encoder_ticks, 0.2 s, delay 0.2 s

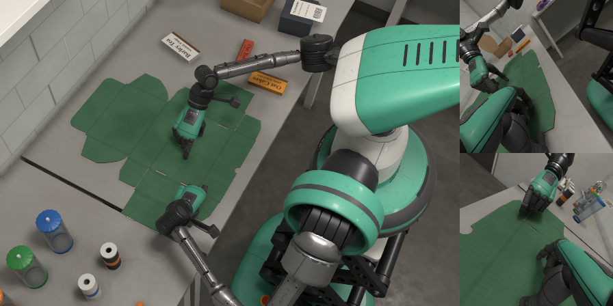R joints 55 28 -64 86 81 -65 -47, 466 -1 18, 0 -1 -100, -1 100 -1, 51, tips 15 1 124, 15 91 126, 6 43 74, -10 40 66, -21 39 60. L joints 3 47 -16 114 81 -70 -62, 358 169 -1, 3 -11 -99, -10 99 -11, 27, tips 16 -17 107, 16 -75 108, 6 -43 74, -10 -40 66, -22 -39 60. Torso joints 283. Base. Camera 70 706 1321, 19 -48 -85, -89 -46 6
2674,2367,1323,3024,2970,1305,1514,51,15,1,124,15,91,126,6,43,74,-10,40,66,-21,39,60,2087,2583,1870,3342,2974,1249,1343,27,16,-17,107,16,-75,108,6,-43,74,-10,-40,66,-22,-39,60,283,0,0,2048

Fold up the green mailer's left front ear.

2677,2361,1313,3016,2958,1302,1521,55,15,1,125,16,98,124,6,43,75,-10,40,66,-21,39,60,2090,2582,1871,3352,2980,1247,1354,12,18,-22,106,16,-75,108,6,-44,74,-10,-40,67,-21,-39,59,283,0,0,2048
